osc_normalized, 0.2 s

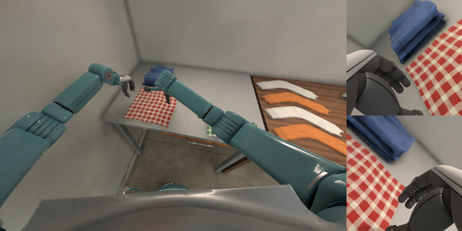R 590 -9 917, 0 0 -100, 97 -26 0, 42, tips 15 18 125, 21 75 125, 4 76 125. L 653 225 917, 0 0 -100, -97 26 0, 42, tips 15 -18 124, 21 -75 125, 4 -75 125. Base. Head -3 54. Camera 126 -5 1396, 58 -3 -81, -5 -100 0

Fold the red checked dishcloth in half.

[-0.002, -0.008, -0.061, 0.000, 0.000, 0.000, 0.12, 0.000, 0.000, 0.000, 0.000, 0.000, 0.000, 0.000, 0.000, 0.000, 0.004, -0.013, -0.062, 0.000, 0.000, 0.000, 0.12, 0.000, 0.000, 0.000, 0.000, 0.000, 0.000, 0.000, 0.000, 0.000, 0.000, 0.003, 0.000, 0.000, 0.000]
